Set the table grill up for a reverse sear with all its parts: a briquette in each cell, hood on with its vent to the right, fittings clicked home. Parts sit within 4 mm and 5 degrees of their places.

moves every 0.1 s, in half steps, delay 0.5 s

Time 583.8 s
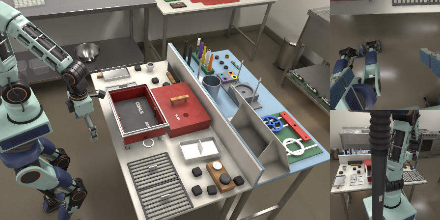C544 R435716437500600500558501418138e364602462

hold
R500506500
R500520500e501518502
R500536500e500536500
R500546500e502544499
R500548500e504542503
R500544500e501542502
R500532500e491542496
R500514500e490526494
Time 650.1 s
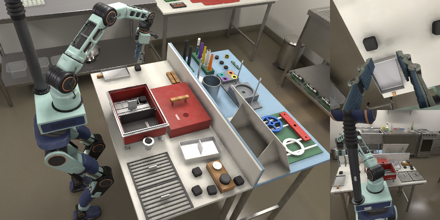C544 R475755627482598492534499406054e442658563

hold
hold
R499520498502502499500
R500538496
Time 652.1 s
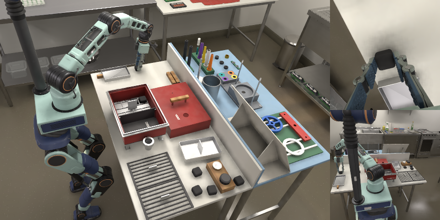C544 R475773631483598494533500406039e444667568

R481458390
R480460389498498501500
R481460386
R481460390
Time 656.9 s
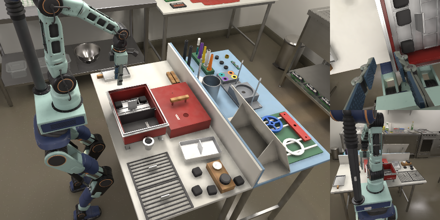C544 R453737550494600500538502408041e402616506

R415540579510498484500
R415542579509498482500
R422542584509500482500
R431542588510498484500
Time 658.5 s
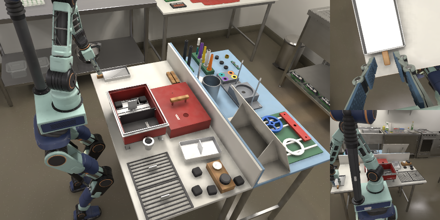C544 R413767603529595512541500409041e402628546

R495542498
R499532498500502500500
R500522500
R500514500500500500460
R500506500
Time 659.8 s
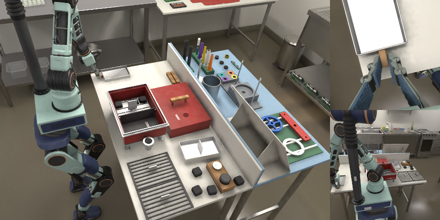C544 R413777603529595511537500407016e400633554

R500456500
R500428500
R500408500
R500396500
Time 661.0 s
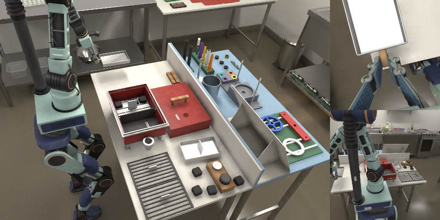C544 R413742603528595512537500407015e401619526

hold
B500499500
R501498502501500497500 B500497500
B500494500
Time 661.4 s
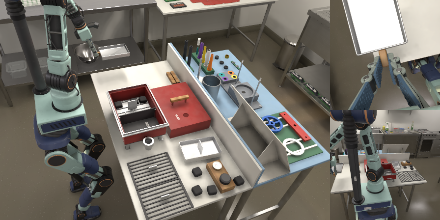C544 R413734603528595511537500407015e400618523

B499490500
B499486500
B499483500
B499480500
B499477500
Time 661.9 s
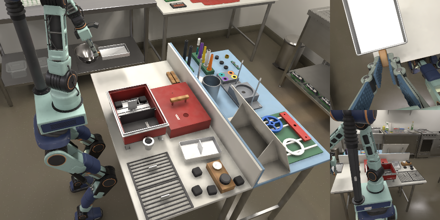C544 R413734602529595511537500407015e400618522

B499474500
B499472500
B499470500
B499468500
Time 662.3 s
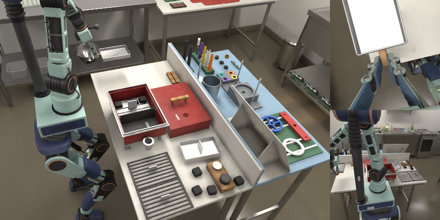C544 R415734596529595511537500407015e403618515

B498466501
B498465501
B498463500
B498463500
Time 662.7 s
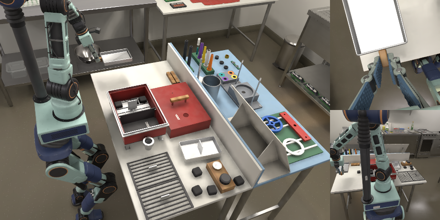C544 R419734585529595511537500407015e407618504

B498461500
B499461500
B499462500
R500500500 B498462500
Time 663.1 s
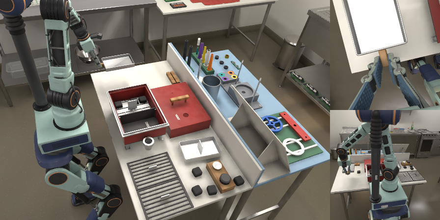C544 R424734571529595511537500407015e412618489

B498463500
B498464500
B498464500
B499467500
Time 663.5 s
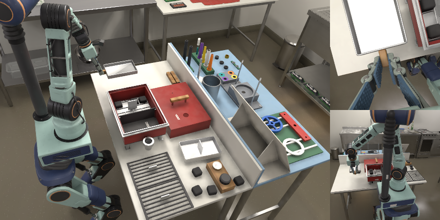C544 R429734554529595511537500407015e417618473

B499469501
B499471501
B498472500
B498475500
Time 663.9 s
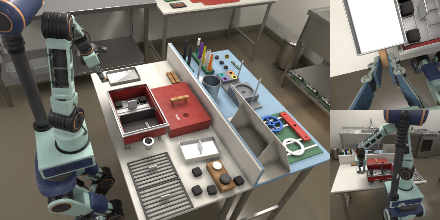C544 R435734539528595511537500407015e422618457

B499478500
B500481500
B500484500
B499487500
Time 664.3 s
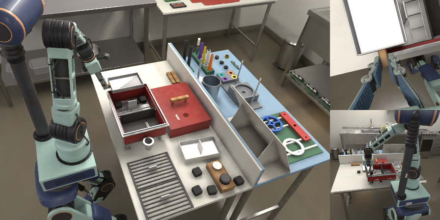C544 R439734526529595511537500407015e427618445

B499491500
B500494500
hold
hold
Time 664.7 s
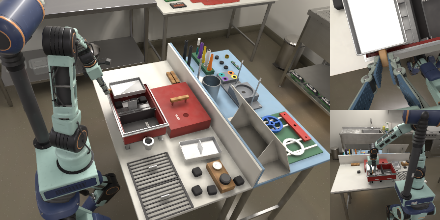C544 R442734517528595511537500407015e430618437

hold
hold
hold
hold
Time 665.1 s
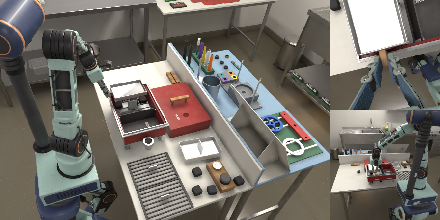C544 R443734514529595511537500407015e431618434

Re509500500
hold
Re516502501
hold
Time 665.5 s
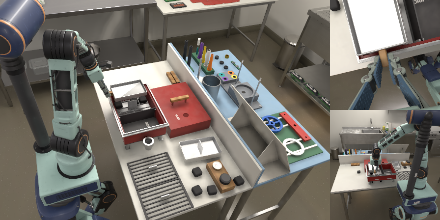C544 R443734514528595511537500407015e431618434

Re519502501
hold
Re522502502
R497498499e526504502
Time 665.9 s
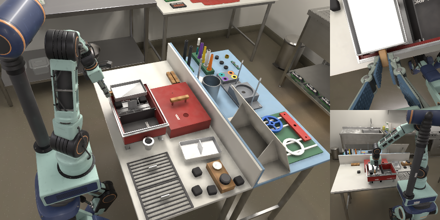C544 R443734514529595511538500407015e433618434

R484498490
R462498479
R437496466
R419498452
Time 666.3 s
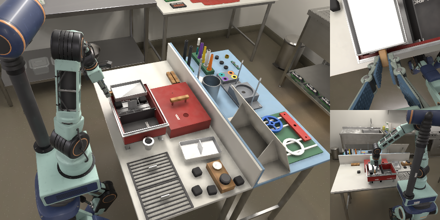C544 R443734514529595511538500407015e437619435

R404498446
R395498442
R394502440
R398510443
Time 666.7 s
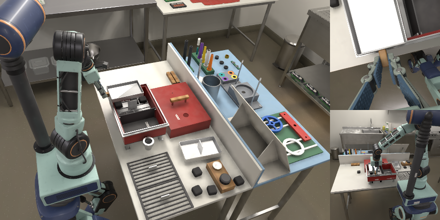C544 R435734510529595511537500407015e435618432

R415540454
R438574467500502500500
R463600481
R484614490
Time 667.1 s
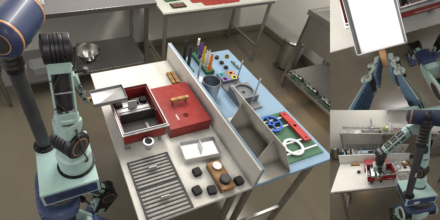C544 R413734497530595512537500407015e428617427

R496612497e493552607
R502602499e487554595
R514570504500500500500e490536559
R525534509
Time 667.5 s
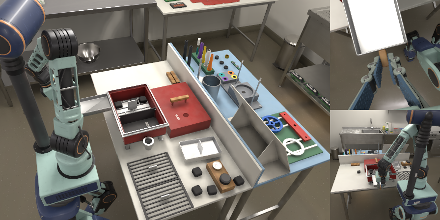C544 R399748490531595512536500407015e429621444

R523508508
R511500503
hold
R500498500
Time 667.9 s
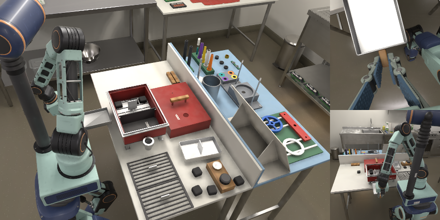C544 R400770490530595511537499407015e427632464

hold
R506498503
R515498508
R523498510
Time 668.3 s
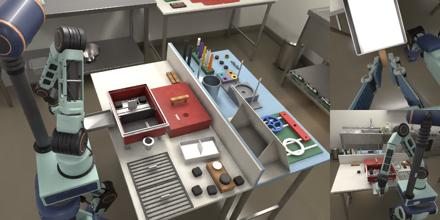C544 R403771491529595511537500407015e428632464

R525498509
R517498507502500499500
hold
hold
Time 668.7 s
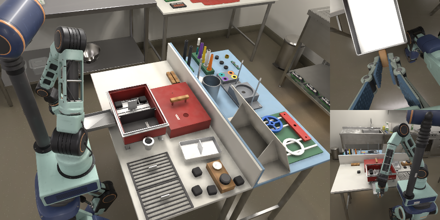C544 R404771492529595511537500407015e429632464

R523498508
R546500519
R560500525
R566498526
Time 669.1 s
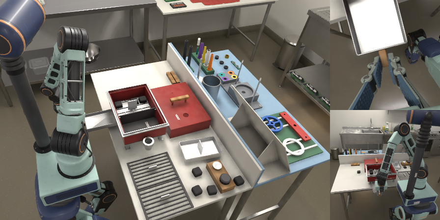C544 R408771493529595512537500407015e431631463

R569496527
R569498527e537500494
R571498528e540504495
R569498527e533502494
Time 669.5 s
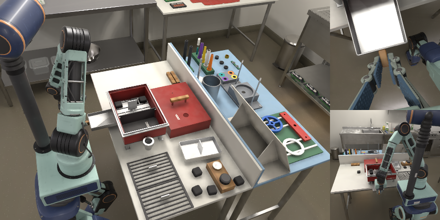C544 R416771497529595511537500407015e435630461

R562498524e524502494
R554498521e520502496
R540498515e514502497
R526500511e509502500
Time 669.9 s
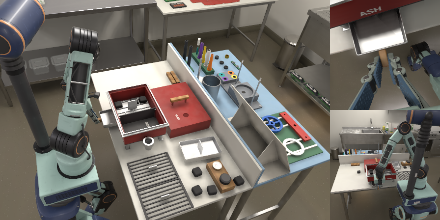C544 R432771503529595511537500407015e443630459

R515502508e504504503
R509502504e499502503
Re498500501
hold
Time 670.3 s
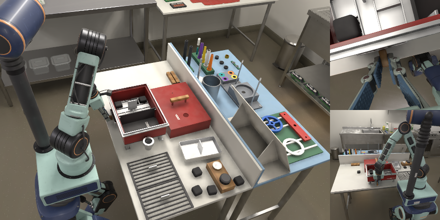C544 R443771507529595511537500407015e449631458

hold
R500500500498500501517
hold
hold
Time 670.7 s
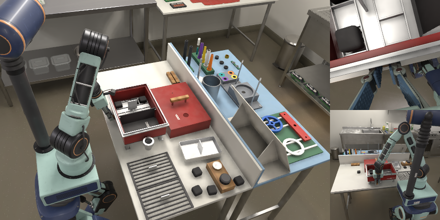C544 R446772508529595512537500407015e450632459

hold
R497498499
R480488492
R462470484
R462436484
